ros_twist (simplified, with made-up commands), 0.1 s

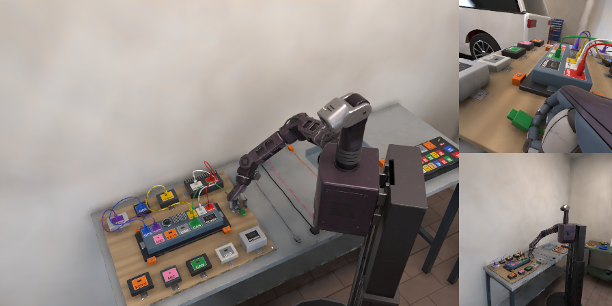R 414 -195 10, -35 43 -83, 78 63 0, 0, tips 15 31 90, 16 44 91, 5 36 56, -8 33 51, -18 33 45. Base. Camera 105 896 1311, 22 -72 -65, -97 -25 -6

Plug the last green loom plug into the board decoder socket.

twist: {linear: {x: 0.002, y: 0.002, z: 0.104}, angular: {x: 0.00, y: 0.00, z: 0.00}}
gripper: {position: 0.000}
thumb: {thumb_x: 0.000, thumb_y: 0.000, thumb_z: 0.000}
index: {index_x: 0.000, index_y: 0.000, index_z: 0.000}
middle: {middle_x: 0.000, middle_y: 0.000, middle_z: 0.000}
ring: {ring_x: 0.000, ring_y: 0.000, ring_z: 0.000}
little: {little_x: 0.000, little_y: 0.000, little_z: 0.000}
cmd_vel: {linear: {x: 0.000, y: 0.000}, angular: {z: 0.00}}
